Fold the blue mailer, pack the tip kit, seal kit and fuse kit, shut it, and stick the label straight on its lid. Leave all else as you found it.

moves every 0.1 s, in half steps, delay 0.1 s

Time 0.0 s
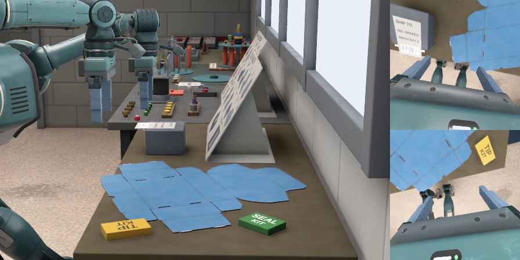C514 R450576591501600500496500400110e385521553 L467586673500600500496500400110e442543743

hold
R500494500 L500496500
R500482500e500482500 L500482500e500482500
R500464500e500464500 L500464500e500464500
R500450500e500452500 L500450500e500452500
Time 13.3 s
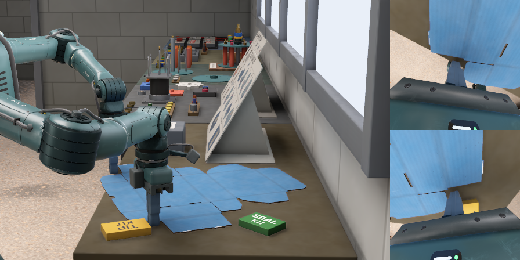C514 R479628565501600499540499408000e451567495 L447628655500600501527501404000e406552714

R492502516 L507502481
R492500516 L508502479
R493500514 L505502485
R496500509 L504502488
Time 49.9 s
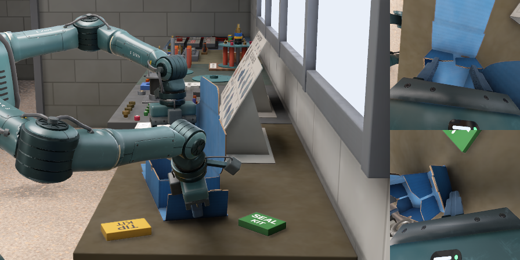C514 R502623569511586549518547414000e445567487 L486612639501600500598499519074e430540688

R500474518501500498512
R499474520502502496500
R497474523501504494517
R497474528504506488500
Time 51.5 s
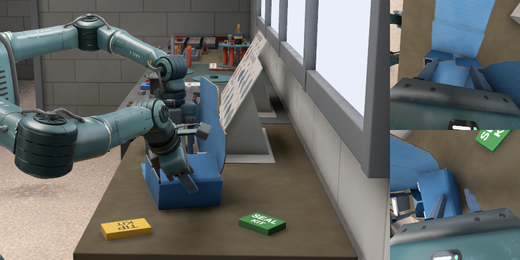C514 R498610582538577551518548414045e444565486 L486612639501600500598499519074e430540688

R497506543502508487500
R499514542501508485500
R505524536496506485500
R508528533489504486495
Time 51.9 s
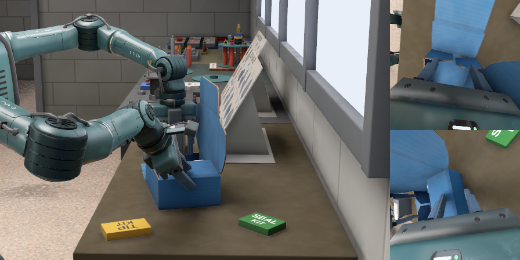C514 R497611590550571549519547414045e448569491 L486612639501600501598499519074e430540688

R515532523479504488500
R520532510470504488495 L496548498499500502500
R521530502465502489500
R522530500462502492495
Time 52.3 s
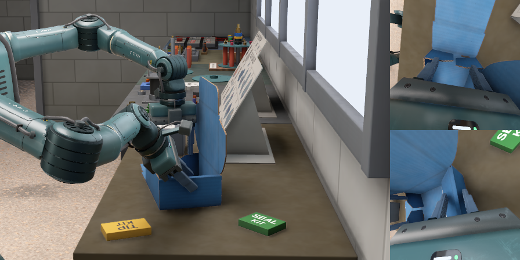C514 R499616594558573536521529407036e453571500 L486612639501600500598499519075e431541688

R518528500461502494500
R513530500463500493497
R512528495469500496500
R511526487477500497500
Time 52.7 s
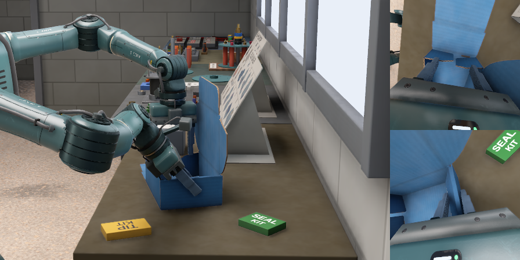C514 R501620594563576517521505402028e458570510 L486612639500600500598500520075e431541688

R510518480483500498500
R510516476488500501500
R511518474490502502500
R511518474
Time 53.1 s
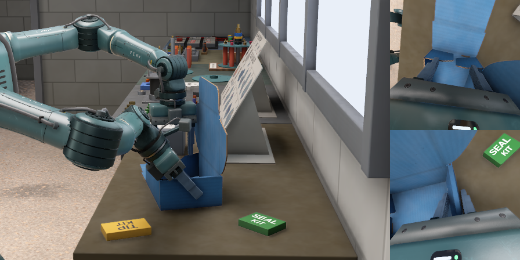C514 R502620592564576513522498403029e458570511 L486612638501600499598499519075e431541688

hold
hold
R511518478
hold
hold
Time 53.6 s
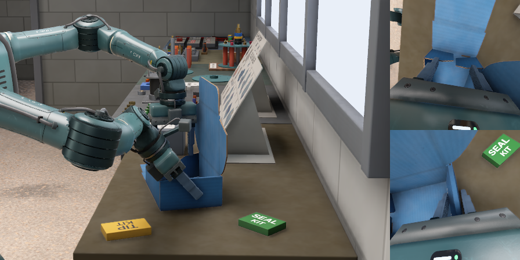C514 R502620592564575514523498403029e458570510 L486612638501600498598500519075e431541687

R510520480
R509524482
R510526485
R510530485492504503495
hold
R509532482492506503496
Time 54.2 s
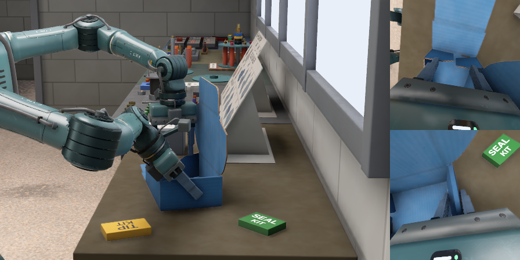C514 R502620592565575514523498403025e458570510 L486612638501600498598500519074e431541687

R509536482
R509540482
R507546481
R508552479
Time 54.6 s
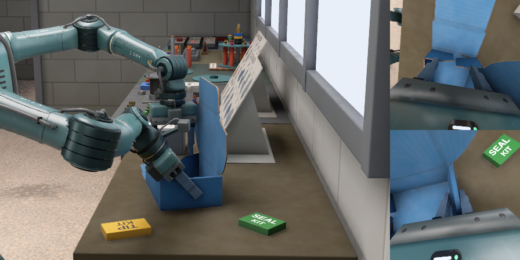C514 R502620592565575514523499403023e458570510 L486612638501600498598499519074e431541687

R508556479
R508558479
hold
hold
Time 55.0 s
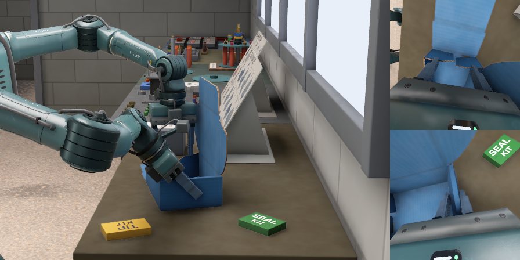C514 R502620592566574515523499403023e457570510 L486612638501600498598499519074e431541687

hold
R506558479488506507495
R504560478
R504562479
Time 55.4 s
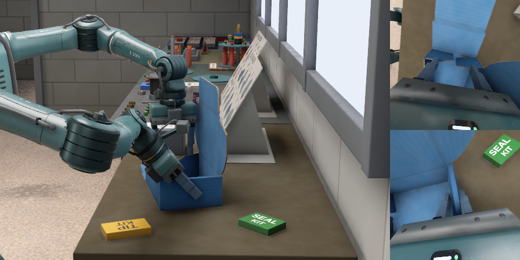C514 R502620592566573516523500403020e457571509 L486612638501600498598499519074e431541687

R502564479
R502566479
hold
hold
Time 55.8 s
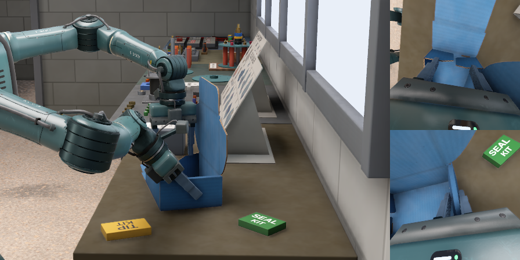C514 R502621592567573516523500403020e457571509 L486612638501600498598499519074e431541687

hold
R501562480488506510495
R503556481489504508504
R504556484488504505504
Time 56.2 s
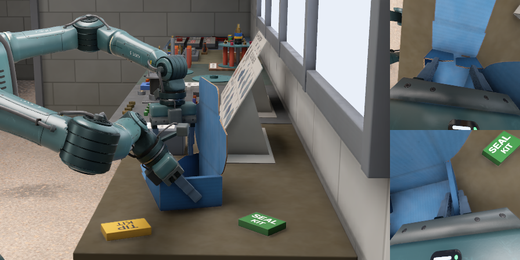C514 R501622592566574514522499402016e457571510 L486612638501600498598499519074e431541687

R504556484488502505504
R503558486 L496548509
R503558486490502506500
hold
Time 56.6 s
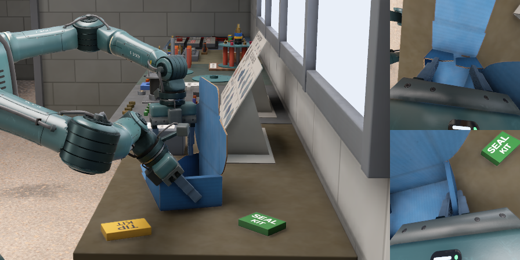C514 R502622591566574513522498402013e457571510 L486612638501600498598499519074e431541687

hold
R503558486490502506510
R503558486490502506504
hold
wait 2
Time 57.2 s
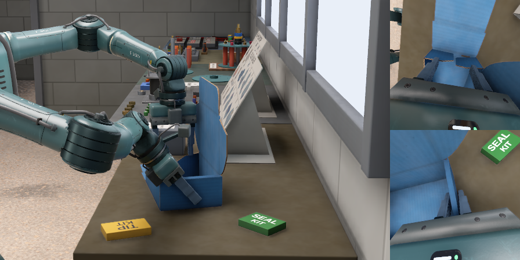C514 R501623591563576512522497402018e458571510 L486612638501600498598499519074e431541687

hold
hold
hold
hold
hold
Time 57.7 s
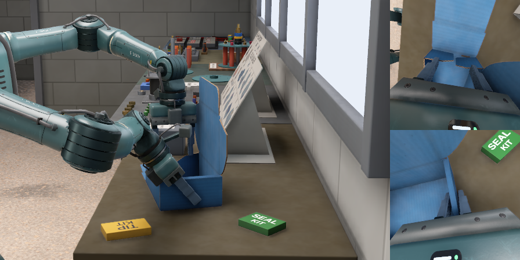C514 R501624591562577511522497402017e458571511 L486612638501600498598499519074e431541687

hold
R508546488492502494500
R507548486487502494500
R508548484486502493500
R509552482486504493500
R507556481487506494500
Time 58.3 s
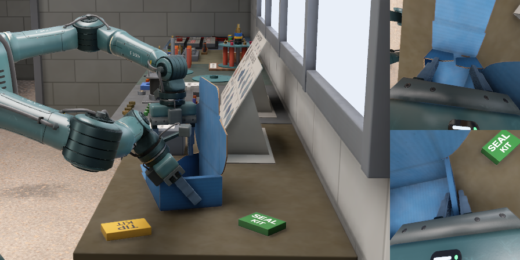C514 R501624591563577510523493403018e458570511 L486612638501600498598499519074e431541687

R507558481
R508560479
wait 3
R508560479489508495503
R508562479
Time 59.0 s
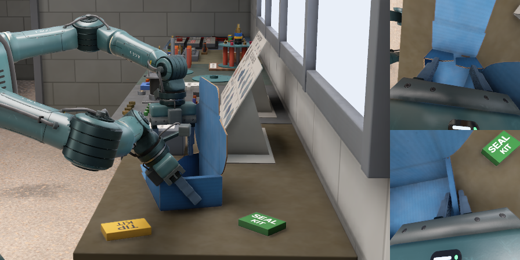C514 R501624591563577509524492403019e458570512 L486612638501600498598499520074e431541687

hold
R507562481
hold
hold
R506564483
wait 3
R508558484494506495500
R510554485496506494500
R512542488498504495500
